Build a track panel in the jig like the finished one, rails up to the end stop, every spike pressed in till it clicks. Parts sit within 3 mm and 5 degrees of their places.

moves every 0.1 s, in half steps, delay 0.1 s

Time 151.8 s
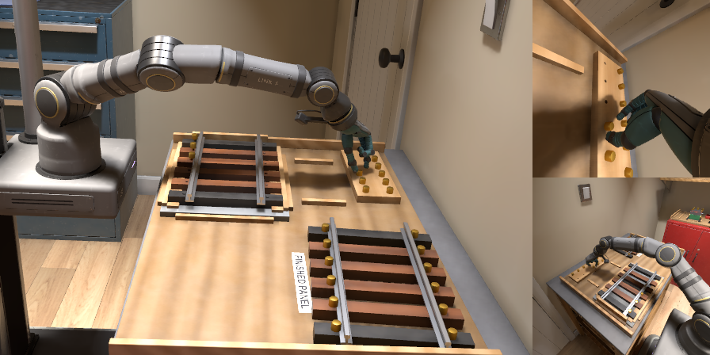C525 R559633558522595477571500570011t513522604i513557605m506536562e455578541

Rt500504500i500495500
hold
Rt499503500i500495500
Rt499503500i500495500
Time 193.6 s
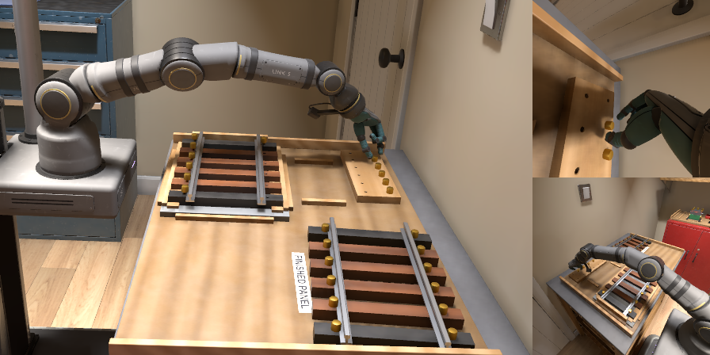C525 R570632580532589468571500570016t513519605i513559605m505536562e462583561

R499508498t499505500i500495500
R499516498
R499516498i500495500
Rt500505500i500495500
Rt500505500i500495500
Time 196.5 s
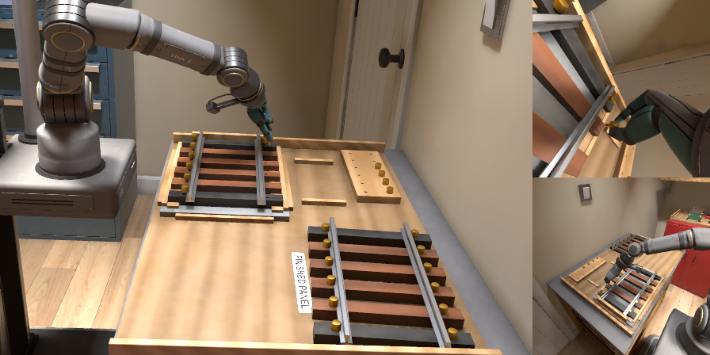C525 R507624573545589496508501600002t512528604i513550605m505538553e416557522

hold
hold
R500500500501500502500
hold
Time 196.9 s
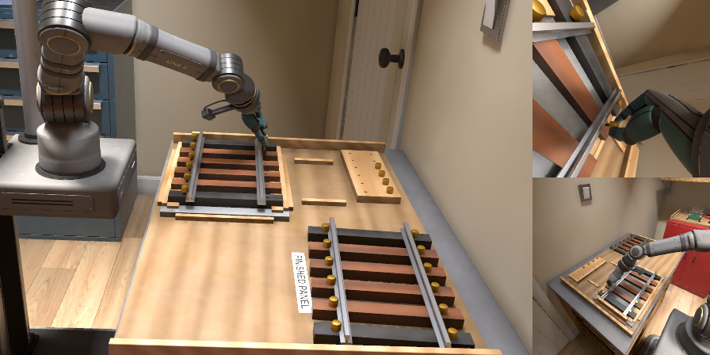C525 R506626573545589496507501600002t512528604i513550605m505538553e416558521

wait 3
R502500499
R503500501t502513495i502487495
hold
hold
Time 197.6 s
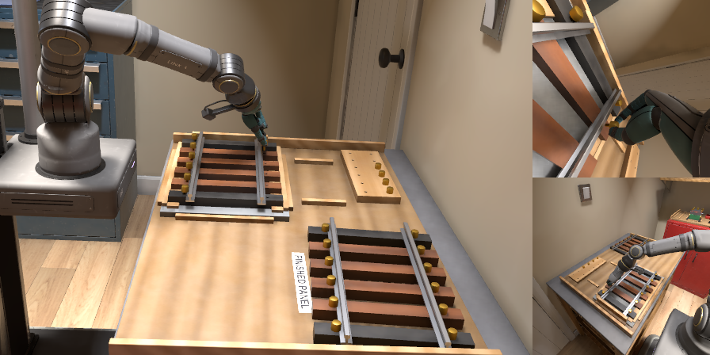C525 R506626573545589497507500600002t513528604i513549605m505538553e417558521

R502500499
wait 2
R500506500502500499500t503514496i503486495
R500510500504500500500
R502512499
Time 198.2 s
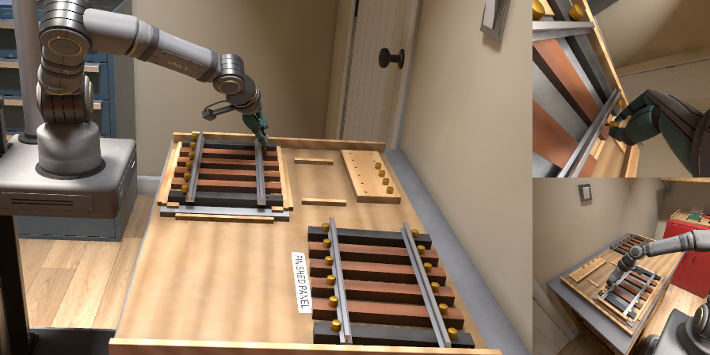C525 R506627573545589497507499600002t513528604i515549605m505538553e417559521

R503512501
R503510501
R502510499
R501510497
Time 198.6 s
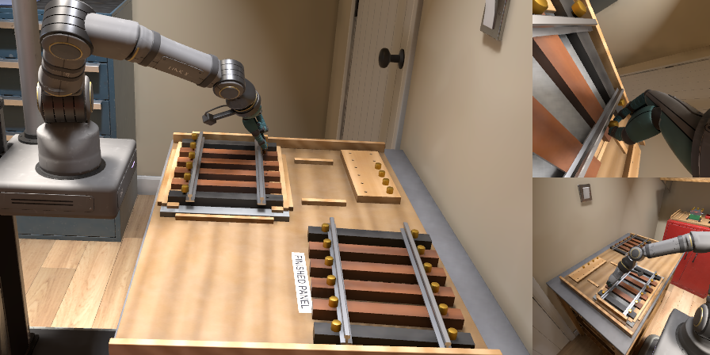C525 R506628573545589498507498600002t513529604i515549606m505538553e418560520

R501512497
R501512497
R501514497
Rt504514495
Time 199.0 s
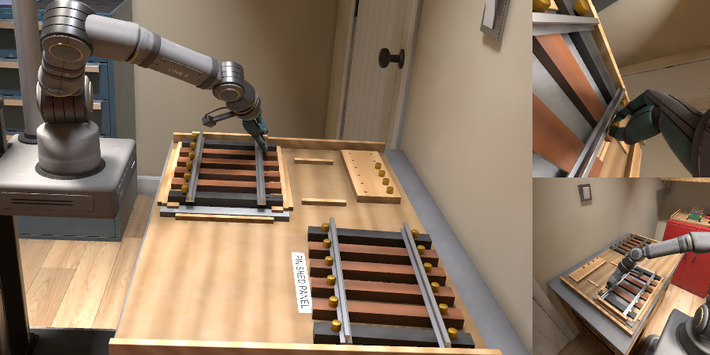C525 R506629573545589498507498600002t512529604i515550606m505538553e418560520

hold
hold
R502502499
R502500499
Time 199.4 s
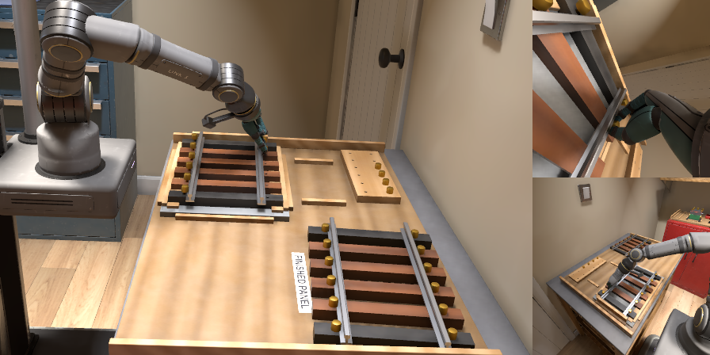C525 R506630573545589498507498600002t512529604i515550606m505538553e418560519

R502500499501500502500
R502500499503500501500t505514495
hold
hold
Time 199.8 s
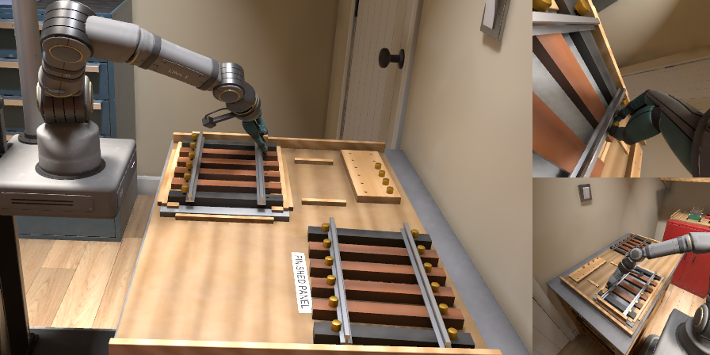C525 R506629573545589499507497600002t513529604i515550606m505538553e418561519

R501504497
R501506497
R502508499
R502510499
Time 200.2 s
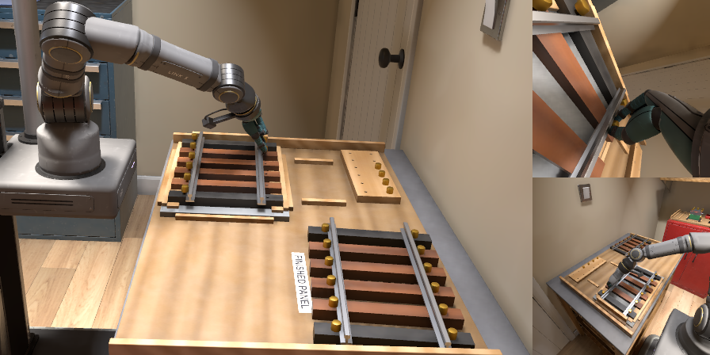C525 R506630573545589500507497600002t513529604i515550606m505538553e418561519

hold
Rt505514495i500485494
hold
hold
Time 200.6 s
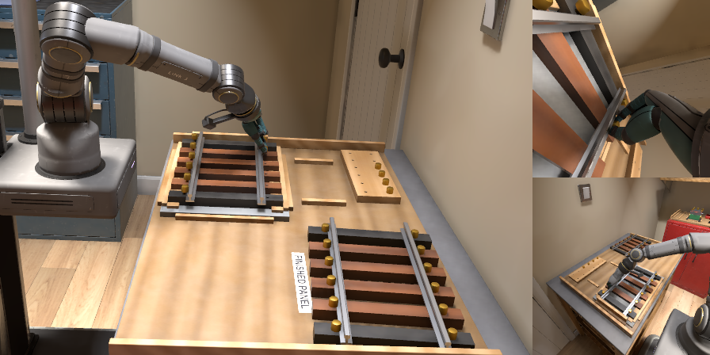C525 R506630573545589500507497600002t513529604i513550605m505538553e418561519

hold
R500506500t503507498i501493498
Rt499500500i500500501
R500504500t500499500i500501500
Rt500498500i500501500
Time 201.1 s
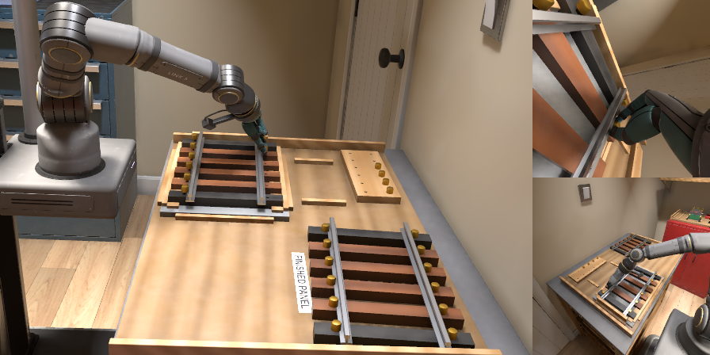C525 R506630573545589500507497600004t512528604i513552606m505538553e418561519

Rt501498500i500501499
Rt501497500i500502499
Rt501492500i500508499m500499503
Rt501491500i500507500m500498504
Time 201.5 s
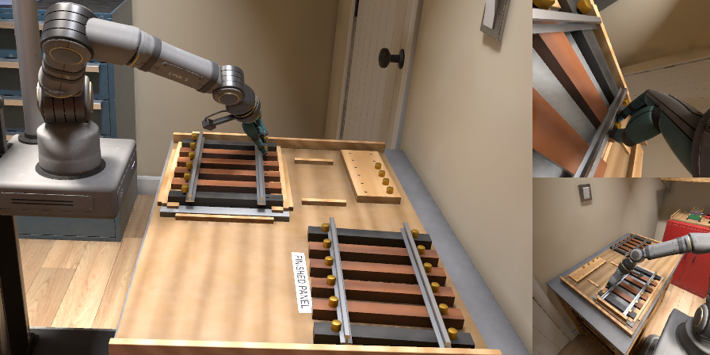C525 R506631573545589499507497600008t512525604i513554605m505538553e418561519

R502498499t501491500m500499507
R502496499t501493500m500499506
R500492500m500500505
R502486499m500500502
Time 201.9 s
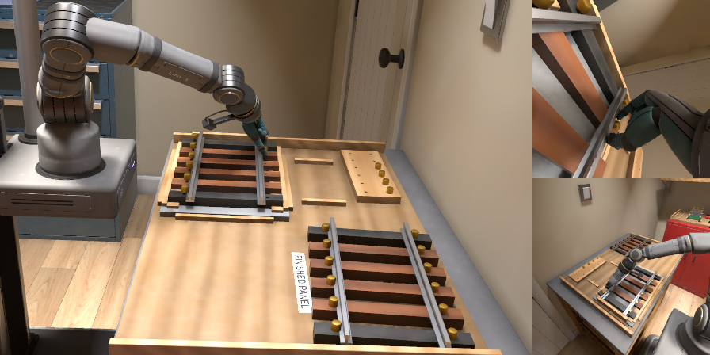C525 R506630573545589500507497600019t512516604i513559605m505536561e418561519

R509474499500504500500m500501501
R525464499500510500500t501501500m500501501
R553464498500520500500t500504500
R582472499498532501500
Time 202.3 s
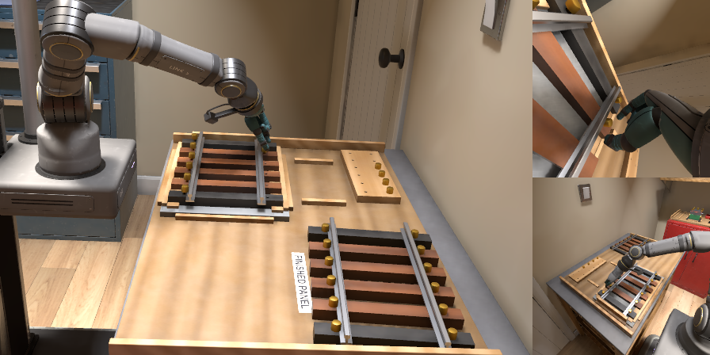C525 R511625572544590496514497599018t513517604i513559605m506537562e419559521

R607482497497540499500
R618488497497544499500
R623492496499546498500
R624496498499548498500
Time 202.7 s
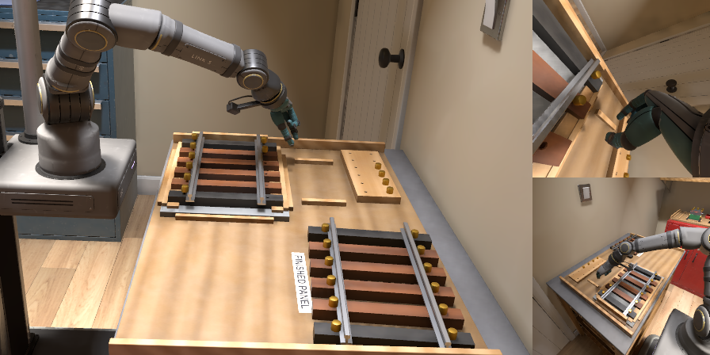C525 R527623572542590487534498594016t513519604i513559605m506537562e430557531

R626498497499548498500
R626498497496548498500
R626498497496548498500
R624500495497548499500
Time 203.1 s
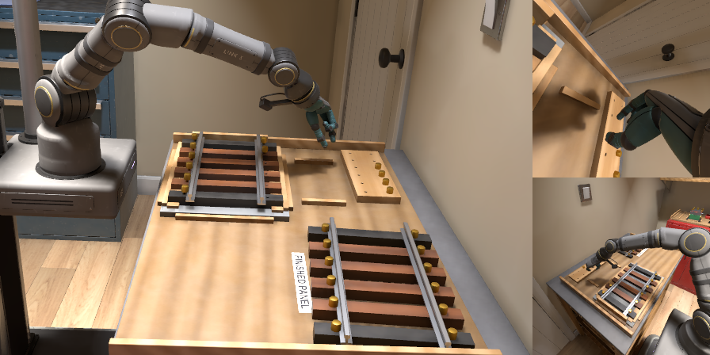C525 R549623571536590474560499580016t513519604i513559605m506537562e443560543

R623508496497548499500
R617520495497546499500
R598534498496538498500
R574544501496530498500
